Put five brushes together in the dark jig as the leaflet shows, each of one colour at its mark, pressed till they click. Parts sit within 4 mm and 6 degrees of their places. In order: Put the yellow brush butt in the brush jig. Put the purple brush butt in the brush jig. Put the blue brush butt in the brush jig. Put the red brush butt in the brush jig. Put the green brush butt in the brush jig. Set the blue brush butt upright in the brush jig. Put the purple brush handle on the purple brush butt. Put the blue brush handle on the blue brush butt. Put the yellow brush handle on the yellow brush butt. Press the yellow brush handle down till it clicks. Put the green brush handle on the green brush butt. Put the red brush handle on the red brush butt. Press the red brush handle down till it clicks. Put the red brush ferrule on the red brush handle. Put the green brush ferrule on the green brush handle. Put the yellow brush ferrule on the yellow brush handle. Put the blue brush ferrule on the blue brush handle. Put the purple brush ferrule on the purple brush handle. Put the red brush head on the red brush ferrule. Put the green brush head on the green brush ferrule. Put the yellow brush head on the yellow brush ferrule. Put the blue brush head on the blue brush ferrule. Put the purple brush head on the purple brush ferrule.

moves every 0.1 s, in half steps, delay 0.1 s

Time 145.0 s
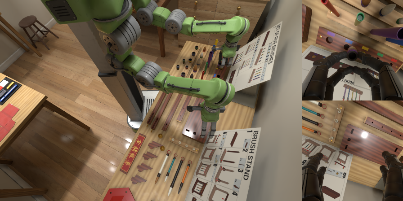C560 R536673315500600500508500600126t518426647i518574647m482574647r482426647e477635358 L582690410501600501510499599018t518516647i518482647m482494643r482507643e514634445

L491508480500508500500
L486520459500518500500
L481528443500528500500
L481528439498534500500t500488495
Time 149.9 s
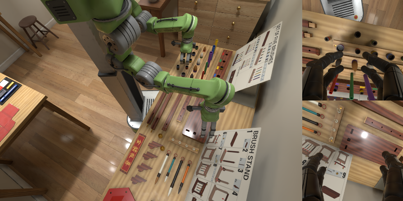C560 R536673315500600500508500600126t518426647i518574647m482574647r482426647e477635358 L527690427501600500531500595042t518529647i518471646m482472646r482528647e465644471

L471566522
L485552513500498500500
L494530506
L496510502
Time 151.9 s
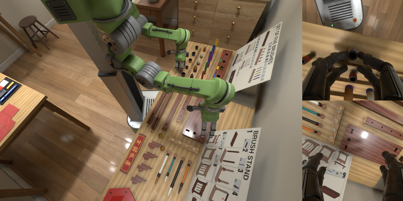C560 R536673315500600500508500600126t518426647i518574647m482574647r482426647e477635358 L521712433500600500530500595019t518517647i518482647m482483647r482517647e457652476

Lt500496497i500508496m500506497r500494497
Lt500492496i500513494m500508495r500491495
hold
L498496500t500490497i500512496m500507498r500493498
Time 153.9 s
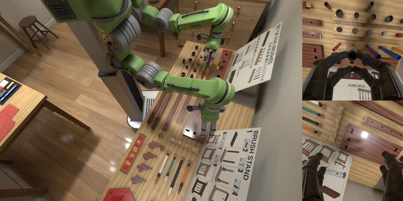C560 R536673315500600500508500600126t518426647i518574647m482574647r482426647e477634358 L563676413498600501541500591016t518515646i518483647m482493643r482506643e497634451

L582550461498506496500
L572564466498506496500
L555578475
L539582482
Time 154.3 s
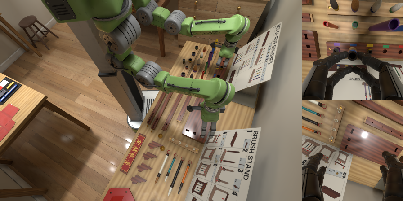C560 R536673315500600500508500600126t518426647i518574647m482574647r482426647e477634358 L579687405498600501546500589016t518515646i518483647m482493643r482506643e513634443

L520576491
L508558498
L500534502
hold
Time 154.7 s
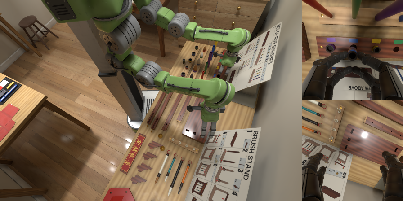C560 R536673315500600500508500600126t518426647i518574647m482574647r482426647e477634358 L584699403499600501546500589016t518515646i518483647m482493643r482506643e517637441

L498502502500502498500
hold
L498500502500500498500
hold
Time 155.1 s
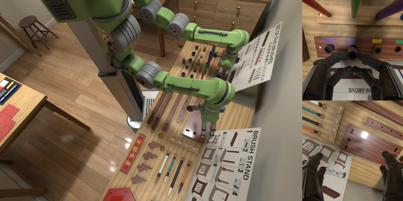C560 R536673315500600500508500600126t518426647i518574647m482574647r482426647e477634358 L584701403500600500547500589016t518515646i518483647m482493643r482506643e517637441

L498498502
hold
L502504502
L506510504
L506512504
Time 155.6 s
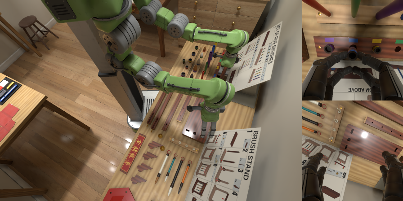C560 R536673315500600500508500600126t518426647i518574647m482574647r482426647e477634358 L584702403501600500546499589016t518515646i518483647m482493643r482506643e517638441

L502512502
L498516502
L496518502498500500500
L498520502
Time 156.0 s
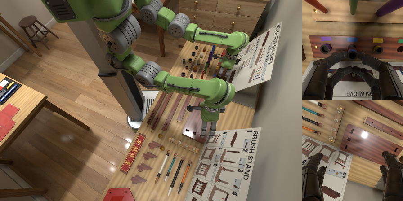C560 R536673315500600500508500600126t518426647i518574647m482574647r482426647e477634358 L585705403500600501546499589016t518515646i518483647m482493643r482506643e518638441

L498524502
L496528502
L496528504
L500514502
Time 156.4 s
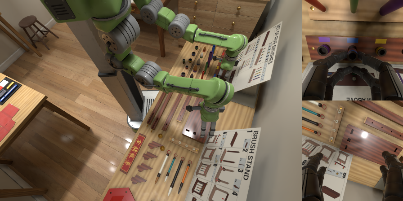C560 R536673315500600500508500600126t518426647i518574647m482574647r482426647e477634358 L585709403500600500546500589017t518515646i518483646m482493643r482506643e518639441

hold
hold
hold
Lt500496498i500507497m500501499r500498499
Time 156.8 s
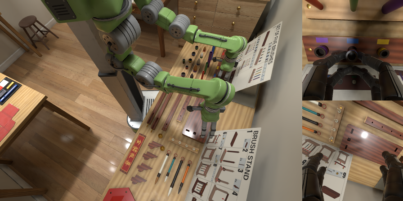C560 R536673315500600500508500600126t518426647i518574647m482574647r482426647e477634358 L585710403500600500546500589016t519515646i518483647m482493643r482506643e518639441

L498500502t500499500i500501500m500501500r500499500
Lt500501500i500499500m500499500r500501500
Lt500501500i500499500m500498500r500502500
Lt500502500i500498500m500497500r500503500
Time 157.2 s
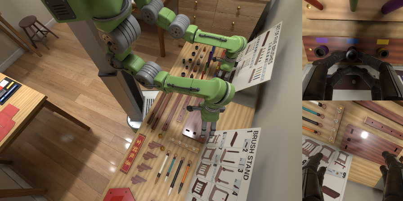C560 R536673315500600500508500600126t518426647i518574647m482574647r482426647e477634358 L585710403500600500546500589019t518516647i518481647m482492643r482507644e518639441

L498498500t500503500i500498500m500497500r500503500
Lt500509500i500492500m500488502r500513502
L498492502502500500500t500507500i500493500m500487502r500514502
L496472502i500496500m500488502r500513502
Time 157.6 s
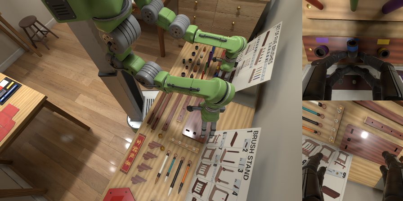C560 R536673315500600500508500600126t518426647i518574647m482574647r482426647e477634358 L585710403500600500546500589026t518520647i518478647m482488644r482511644e518639441

L494444502m500492502r500508502
L480422503t500501500
L466412504500502500500
L444416503500504500500r500501500
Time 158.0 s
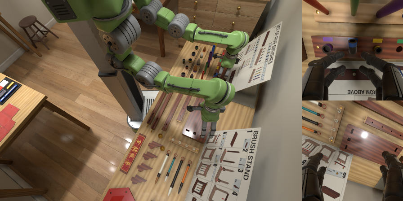C560 R537673315500600500508500600126t518426647i518574647m482574647r482426647e477634358 L584701403501600500546499589035t518525647i518474647m482476646r482524647e516638441

L428426504500504502500m500499500r500501500
L412444505500506502500
L404458505500506502500
L396474504502508504500
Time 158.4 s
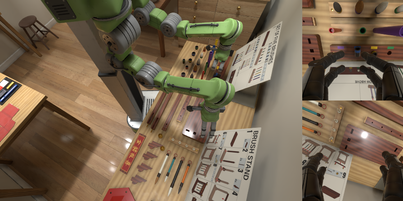C560 R536673315500600500508500600126t518426647i518574647m482574647r482426647e477634358 L570686403502600500549499587035t518526647i518474647m482475647r482525647e505637445

L394484504502510504500
L392498504500510504500
L392508504500510504500
L394520504502508502500
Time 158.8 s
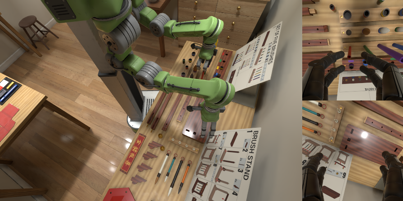C560 R536673315500600500508500600126t518426647i518574647m482574647r482426647e477634358 L549682403502600500554499584035t518526647i518474647m482475647r482525647e490639450

L396530506502508502500
L402546505500508502500
L410556505500506504500e450532539
Re500500500 L424568504e462538534
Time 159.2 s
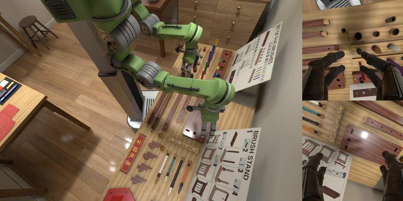C560 R536673315500600500508500600126t518426647i518574647m482574647r482426647e477634358 L528688404502600500559499581035t518526647i518474647m482475647r482525647e476643459

L444572503500502502500
L466566502
L482552503
L492528500
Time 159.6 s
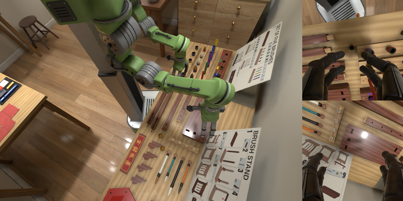C560 R536673315500600500508500600126t518426647i518574647m482574647r482426647e477634358 L517702404501600501560499580035t518526647i518474647m482475647r482525647e470650464

hold
hold
hold
L498514502e498496502
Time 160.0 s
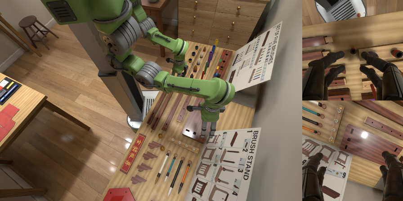C560 R536673315500600500508500600126t518426647i518574647m482574647r482426647e477634358 L516705404500600501560499580035t518526647i518474647m482475647r482525647e470652465

L498528502
L498532504
L498524502498500500500
L498514502
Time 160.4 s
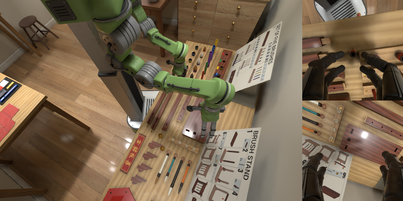C560 R536673315500600500508500600126t518426647i518574647m482574647r482426647e477634358 L516711404500600501560499580035t518526647i518474647m482475647r482525647e469652465

hold
hold
hold
Lt500494500i500506500m500506500r500494500
L500500502t500489500i500512500m500511500r500488500
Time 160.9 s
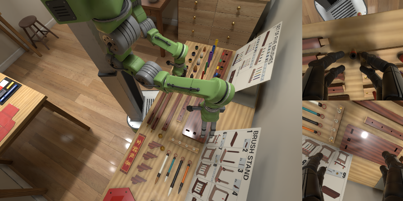C560 R536673315500600500508500600126t518426647i518574647m482574647r482426647e477634358 L516712404500600500560500580035t518526647i518474647m482475647r482525647e469653466

Lt500488500i500513500m500512500r500488500
Lt500498499i500503499m500502499r500497499
Lt500495498i500508497m500508497r500492497
Lt500499500i500501500m500504500r500496500
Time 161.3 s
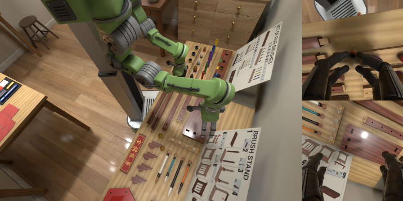C560 R536673315500600500508500600126t518426647i518574647m482574647r482426647e477634358 L516712405500600500560500580016t518516646i518485647m482484646r482515646e469653466

Lt500496499i500505499m500504499r500495499
Lt500494498i500509497m500506498r500493498
Lt500491496i500514494m500510495r500490495
L498496502t500492497
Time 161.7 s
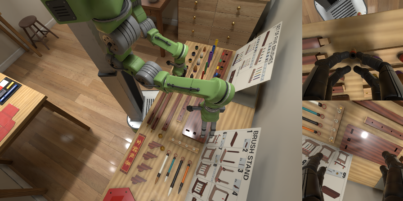C560 R536673315500600500508500600126t518426647i518574647m482574647r482426647e477634358 L516712405500600500560500580011t518514646i518487646m482490644r482508645e469653466

L498484502t500492497i500513495m500506498
L500466502r500495498
L506444504
L515424509
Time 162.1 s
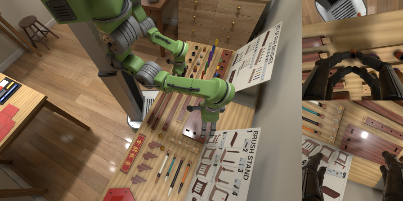C560 R536673315500600500508500600126t518426647i518574647m482574647r482426647e477634358 L516707405500600500560500580011t518514646i518487646m482493643r482506643e469652466

L531414516
L547416525502498500500
L562422533
L570430536500496500500
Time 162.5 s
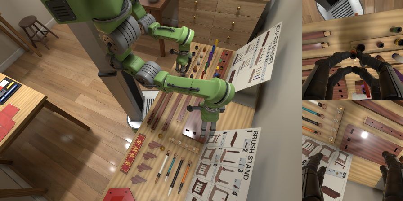C560 R536673315500600500508500600126t518426647i518574647m482574647r482426647e477634358 L524690408500600500560500580011t518514646i518488646m482493643r482506643e471645464

L578440540500496500500
L582448542502496500500e547480479
L585454543502496500500e553484479
L587460543500494498500e555482483
